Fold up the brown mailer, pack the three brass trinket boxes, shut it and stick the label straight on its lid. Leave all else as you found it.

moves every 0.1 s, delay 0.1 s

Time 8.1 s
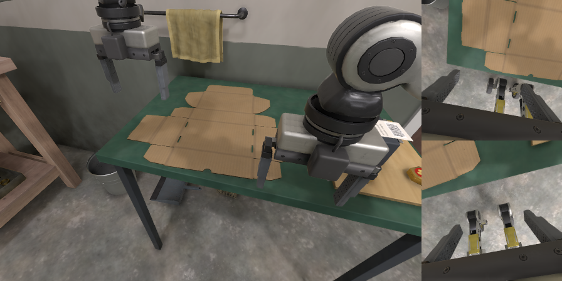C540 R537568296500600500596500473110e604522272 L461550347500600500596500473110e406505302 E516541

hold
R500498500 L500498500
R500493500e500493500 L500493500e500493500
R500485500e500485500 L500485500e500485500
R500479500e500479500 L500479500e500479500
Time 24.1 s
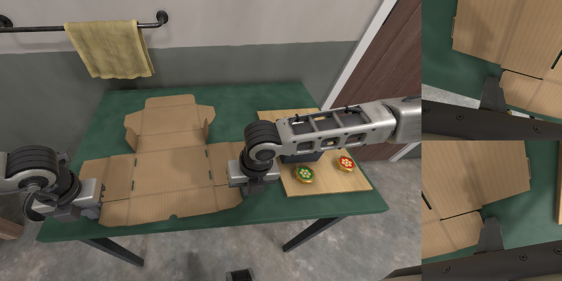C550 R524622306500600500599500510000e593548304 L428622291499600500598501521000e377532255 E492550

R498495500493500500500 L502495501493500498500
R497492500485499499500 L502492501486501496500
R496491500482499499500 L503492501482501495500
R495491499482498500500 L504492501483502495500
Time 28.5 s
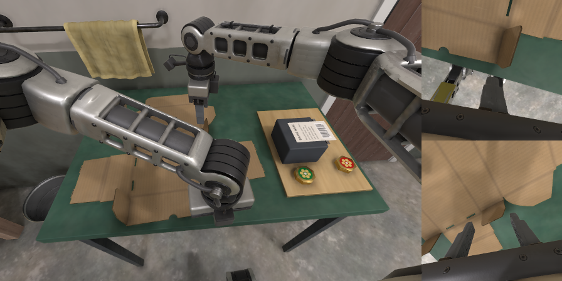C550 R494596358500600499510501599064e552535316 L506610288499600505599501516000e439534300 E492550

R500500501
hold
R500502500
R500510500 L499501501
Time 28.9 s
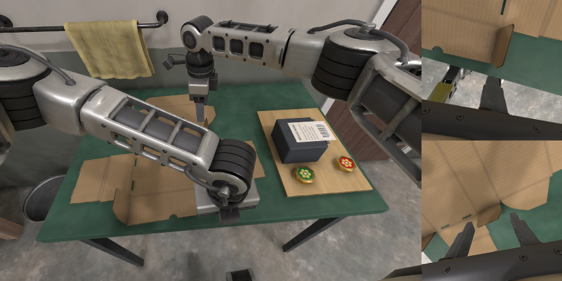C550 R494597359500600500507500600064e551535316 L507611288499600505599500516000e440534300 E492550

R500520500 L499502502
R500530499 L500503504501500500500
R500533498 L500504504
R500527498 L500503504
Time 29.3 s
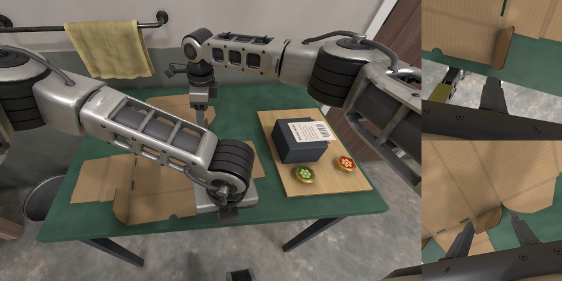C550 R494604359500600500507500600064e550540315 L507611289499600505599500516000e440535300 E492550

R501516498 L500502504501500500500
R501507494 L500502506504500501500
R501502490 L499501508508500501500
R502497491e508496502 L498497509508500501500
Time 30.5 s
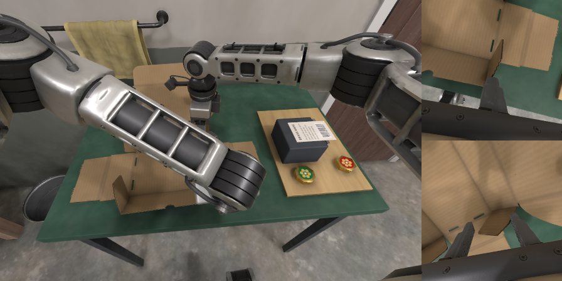C550 R496604347500600502512498599065e561538316 L506605301494592539599500515000e446527301 E492550

R503503473495505499500 L496499522514500502500
R504507474494503499500 L496499520
R504510477493501499500 L497500517
R503511484493501499500 L498501504497499500500
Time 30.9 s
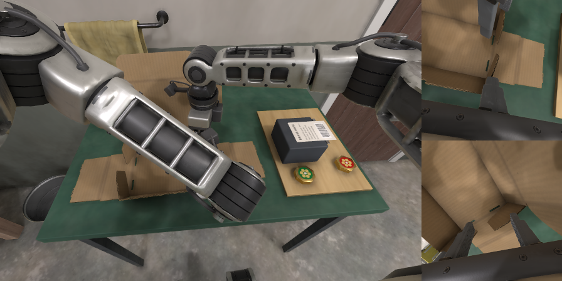C550 R496603336500600499519501598065e564539316 L504603309492582556599500515000e449524301 E492550

R502511490494501499500e499502500 L500502488492499499500
Re499502500 L502503478486500498500
L503503476483500498500
L504504477482500497500
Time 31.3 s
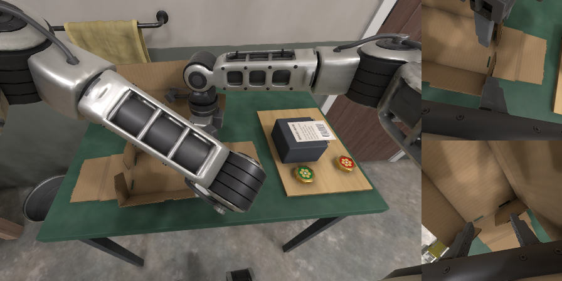C549 R497604332501600495520505598064e565539316 L505603306493588547599500516000e446524301 E492550

L503505477481500497500
L501509475481500497500
L499514473482500497500
L497517474485500498500
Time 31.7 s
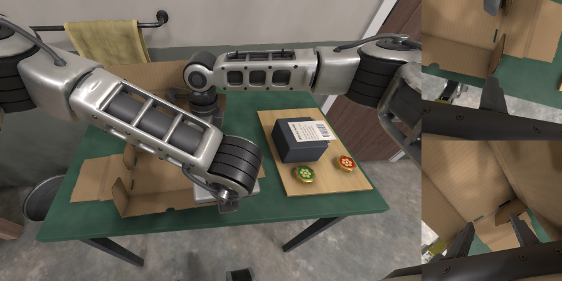C550 R497604332501600495520505598064e565539316 L506605295497598522599500516000e441528301 E492550

L495517478489500499500
L497511487494500499500
L499504495
hold
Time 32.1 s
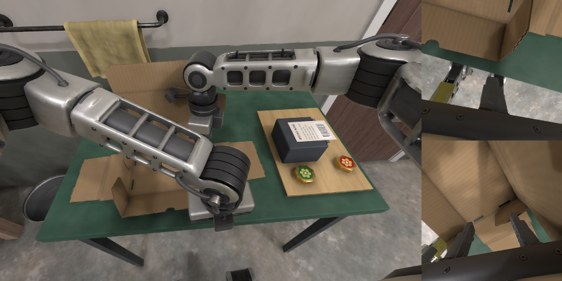C550 R497604332501600495520505598064e565539316 L504611286499600505599500516000e438534300 E492550

hold
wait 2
L500501502
L500501503
hold
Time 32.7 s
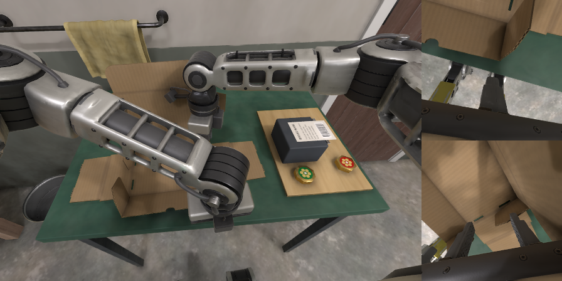C550 R497604332501600495520505598064e565539316 L504611286499600505599500516000e438534300 E492550

hold
hold
R501510499 L496511511502501500500
R501510498 L492521520505501501500
R501511498 L493516520508501501500
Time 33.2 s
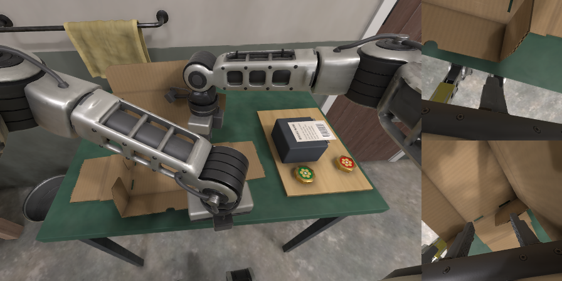C550 R497604332501600495520505598064e565539316 L504613287499600506599500515000e438535300 E492550

R501511498 L497505516510501501500
R501511499 L498494514511500502500
L498488515511499502500
L498488517511500502500
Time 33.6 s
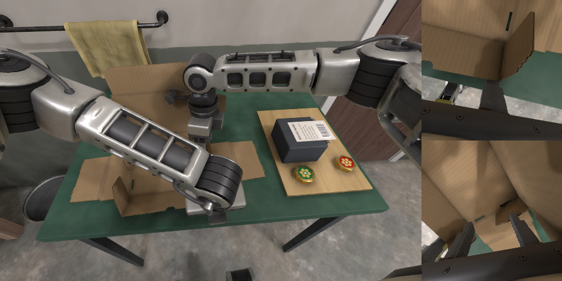C549 R497604331501600495520505598064e565539316 L502616294497598520599500514000e439535301 E492550

L498490517512500501500
L497492517512500501500
L497493518512500502500
R501510500 L497492520514499502500
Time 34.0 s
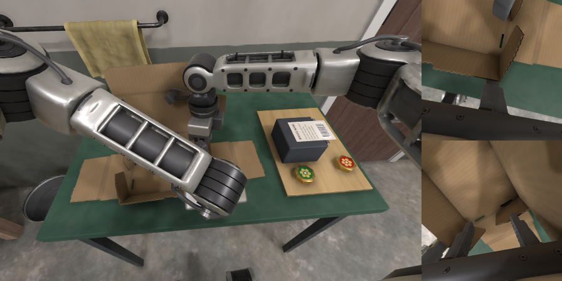C549 R497604331501600495520505598064e565539316 L501611299495593536599499514000e441530301 E492550

L497491521515499502500
R501510500495498500500 L497494520513500502500
R502509498494495500500 L498496518509500502500
R505509498495488501500 L498498513505500501500
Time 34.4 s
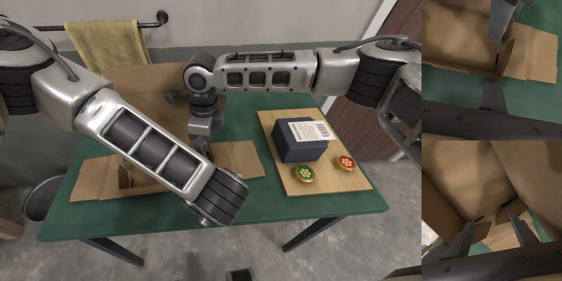C549 R497604332501600494519505598064e565539316 L500608306493585553599500514000e444528301 E492550

R507509498496481502500
R508509499496477502500
R507510500497477502500
R504513500503485501500
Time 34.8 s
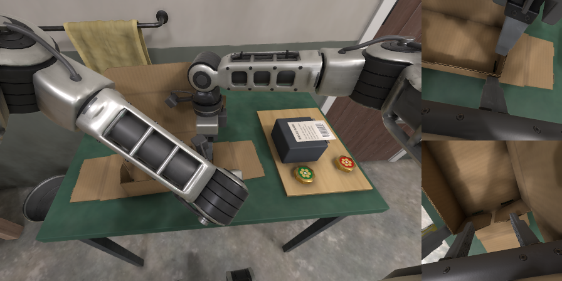C549 R499604331501600493496507600064e567539315 L500608309492582556599500514000e445527301 E492550

R501515499508493501500 L498500501
R500514499505497501500 L495498491496499499500
L488495481489500499500
L474487483482500498500
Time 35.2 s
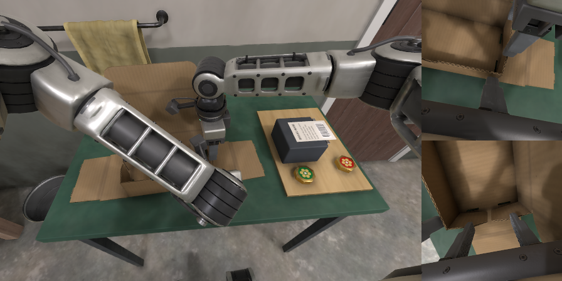C550 R500604332500600503483497598064e570539315 L499607307492583555599500515000e444527301 E492550

L462479492477500497540
L455476498477500497540
L453479500480500497538
L451487503485500498500
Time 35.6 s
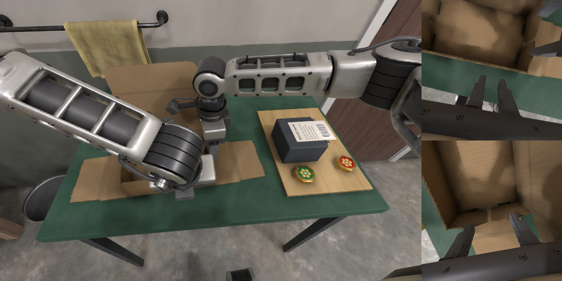C550 R500604332499600502483498598064e570539315 L484599302496596528599500514037e420519296 E492550

L448494507490500499500
L446499509493500499500
L446500510494500499500
L446501510494500500500e466500465
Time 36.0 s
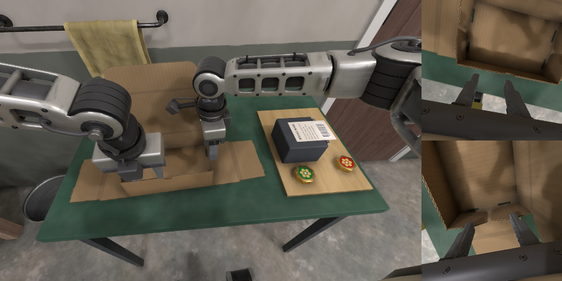C550 R500604332499600502483498598064e570539315 L462595304499599511599499514045e397518281 E492550

L446502510495500500500e473500467
L447504511495500500500
L448508511495500499500
L452516512497499498500
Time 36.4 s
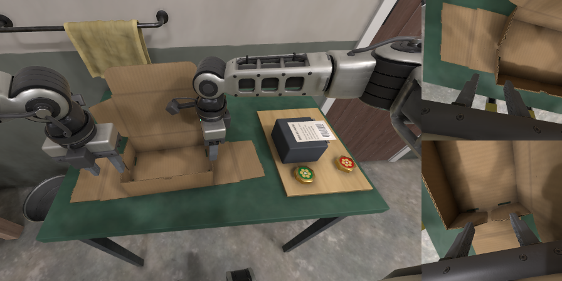C550 R500605332499600502482498598064e570539315 L439596308500600503599499515045e384519266 E492550

L456524513499498498500
L458530513500498498500
L460532513500498497500
L467528511501498498500
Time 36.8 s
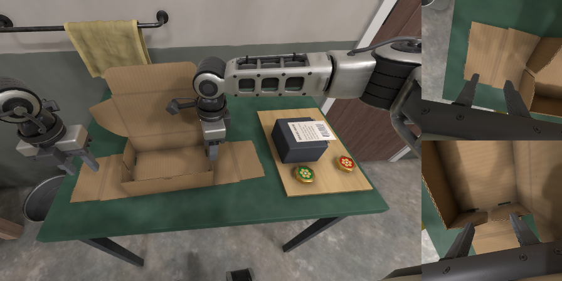C550 R500605332499600502482498598064e570539315 L419605313504600500598496517045e378525258 E492550

L476521509501498499500
L487511505
L496504502
hold
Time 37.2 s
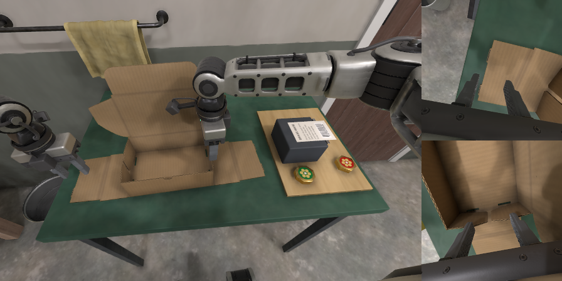C550 R500605332499600502482498598064e570539315 L409614316507600501598493519045e378529257 E492550

hold
hold
L501511501
L501520501500499499500e503504508
L501519501
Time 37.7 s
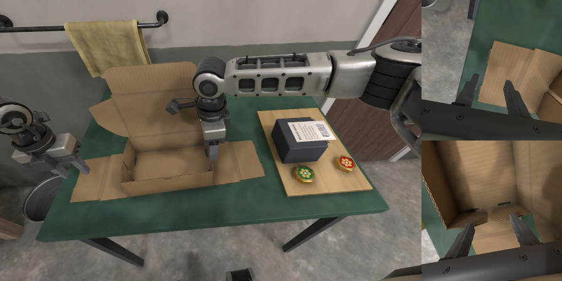C550 R500605332499600502482498598064e570539315 L409616317506600501598493519045e378529257 E492550

L503511502
L507506502
L509502502
L509500502
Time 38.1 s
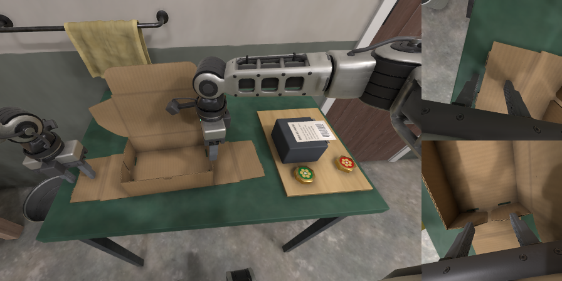C550 R500605332499600502482498598064e570539315 L410621317507600502598493520045e379530260 E492550

L504498501499500500500
R501513497 L503495501492500498500
L504493501485500496500
L504492502482501495500
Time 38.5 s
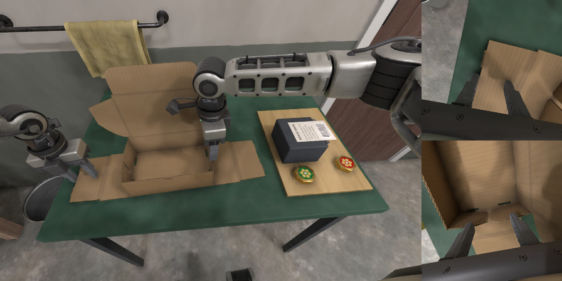C550 R501605332500600502482498598064e570539315 L411620317507600497598494521045e380530262 E492550

L505492501483502496500
L506492501490506497500
L507492500497509498500
L508491501507507500500
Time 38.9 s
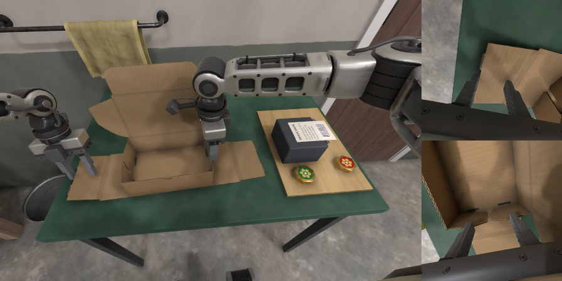C550 R501605332500600502482498598064e570539315 L412617317510596474598494518045e386531270 E492550

L509489502515503501500
L511487503519501500500
L513487503518500497500
L515486503513497482500
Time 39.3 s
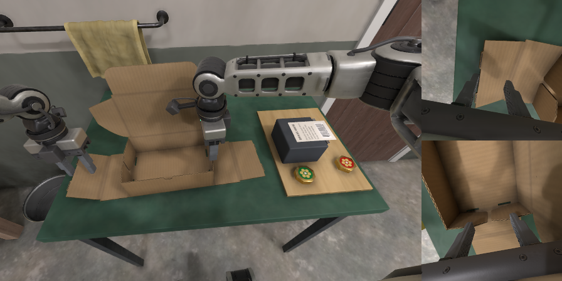C550 R501605332500600502482498598064e570539315 L414613317506599491599495511045e381528264 E492550

L515485503507495469500e484508468
L513494503503496477500e492507483
L510503502501499493460e499503499
L507505501500501500460e501501504
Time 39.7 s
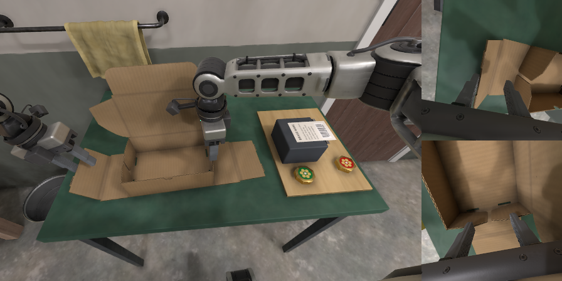C549 R501605332500600502482498598064e570539315 L418607318533594506593466515045e376529253 E492550

L504503501500500500464e501500501
Le500500501
hold
hold
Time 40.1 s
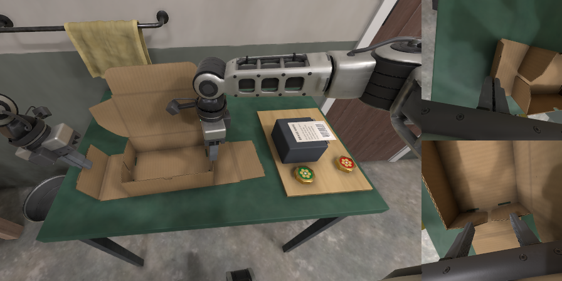C550 R501605332500600502482498598064e570539315 L419608318532594506593467515002e376529253 E492550

L503501501500501498500
hold
hold
L507495501499500504500
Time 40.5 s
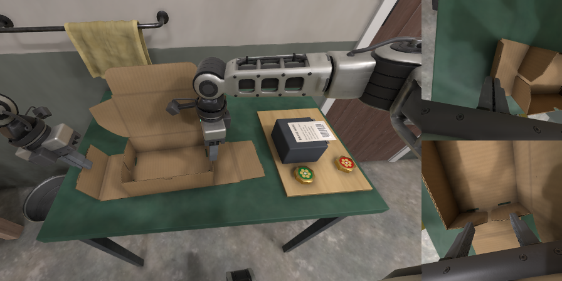C550 R501605332499600502482498598064e570539315 L419608318533594506593467514002e376529253 E492550

L511489501498500510500
L515486502497501513500
L517485503497501513500
L519485503497501513500
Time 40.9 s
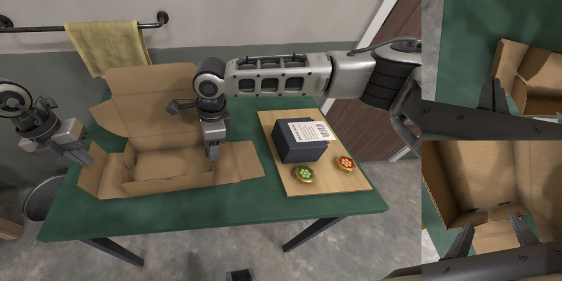C550 R501605332500600502482498598064e570539315 L422604319515599503598485515002e378526258 E492550

L521484503497501513500
L523483504498501511500e520481526
L525483504498500509500e521484525
L529485504498500508500e523488525
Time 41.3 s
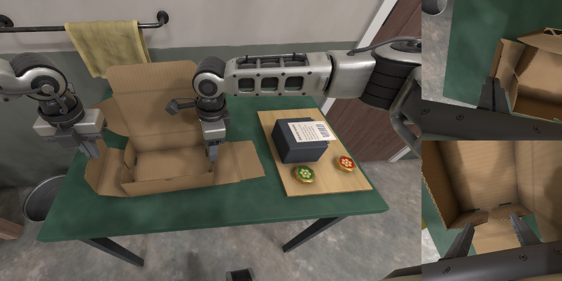C550 R500604331499600501482499598064e570539315 L429596320492600499598508515002e386519269 E492550

L531488505498501507500e527489526
L532493505498501507500
L531497505498500507500
R503514498499501499500 L527501504498500506500
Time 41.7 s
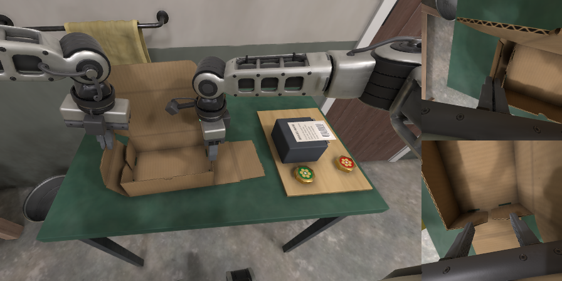C549 R500604332499600502482498598064e570539315 L440590322475597497596525515002e398512281 E492550

L520504503499500505540
L506503501499500499540
L491498500500500493525
R502514498 L479497498502500487500
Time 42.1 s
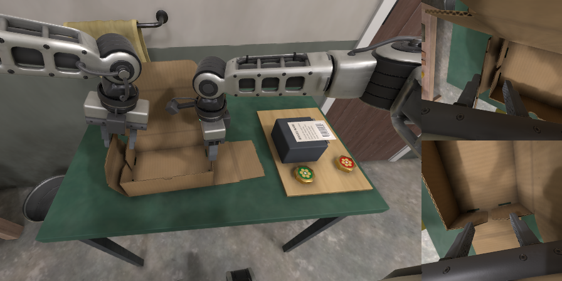C550 R500604331499600502482498598064e570539315 L445590322470595495594531515042e407511287 E492550

L471499496503500483500
L460499495503501481500
L452498494502501482500
L448501493502500484500e462513446
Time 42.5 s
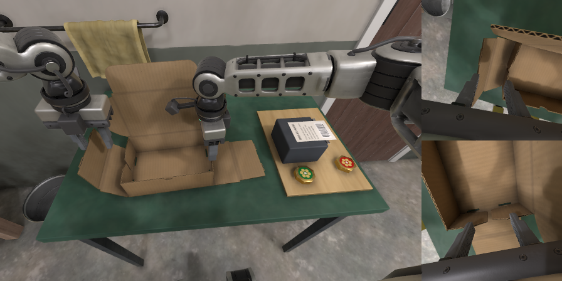C550 R500604331499600502482498598064e570539315 L431588320494600499599506515045e389514272 E492550

L448505494502499486500
L455514495502500486500
L465523496501500486500
L486527499501500488500
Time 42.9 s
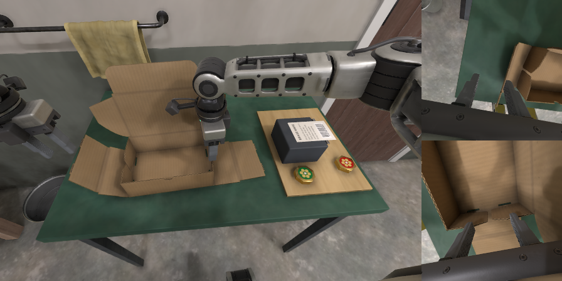C550 R500605332499600502482498598064e570539315 L410592317517599503597483515045e376521252 E492550

L506527502502500489500
L524520504502500488500
L534511505502500487500
L539505505502500486500
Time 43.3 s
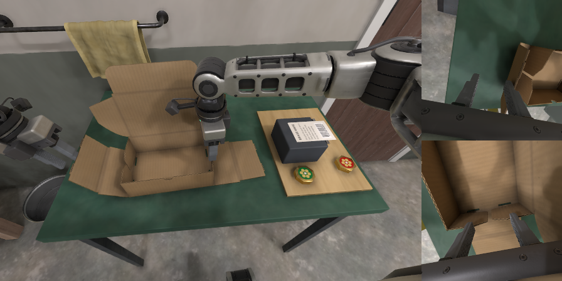C550 R500605331499600502482498598064e570539315 L415602317534594505593465514045e375527249 E492550

L541503503502500487500e502505508
L543502502502500488500e502503509
L541501500501500490500e504503510
L537504499
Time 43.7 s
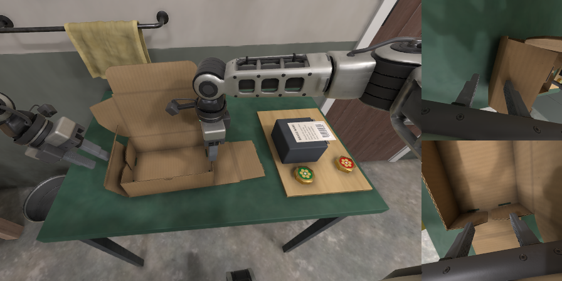C550 R500605332499600502482498598064e570539315 L432602319551585509584448513045e376529252 E492550

L534507498499501500500
L529508499498501508500
L523508500497501515500
L516508501499500519500
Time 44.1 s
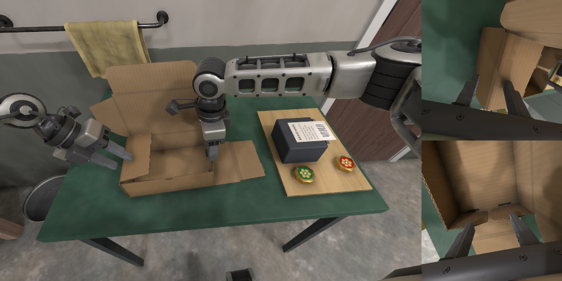C550 R500605331499600502482498598064e570539315 L445604319548587508586452513045e379529259 E492550

L507511502501500520500e519483528
L502516504505499521500
L500519508509498522500
L498521511511497522500e521503525
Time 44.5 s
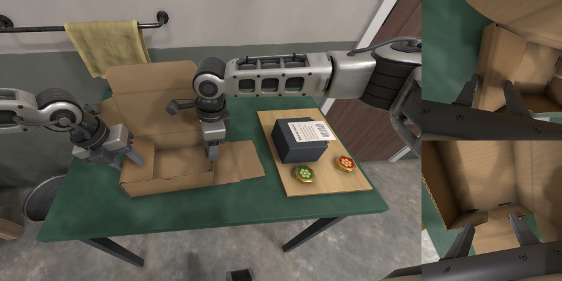C549 R500605332499600502482498598064e570539315 L448609319520597512597478513045e386523271 E492550

L495520513513496522500e523509525
L493518513514495521500e523512523
Re499503500 L492514513514495519487e521510521
L490509510512496514500
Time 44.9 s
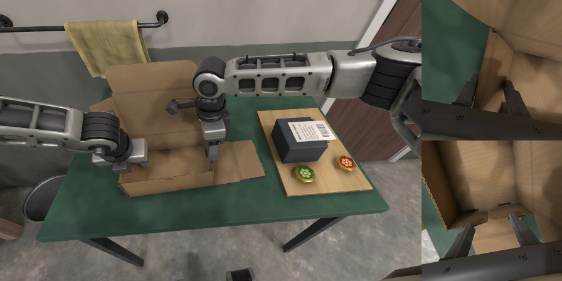C550 R500604332499600502482498598064e570539315 L446616324489595531598506517045e396524282 E492550

L490504508510497509477
L491504506507497505500
L494506503503498503491e498509499
L494505502502500499491
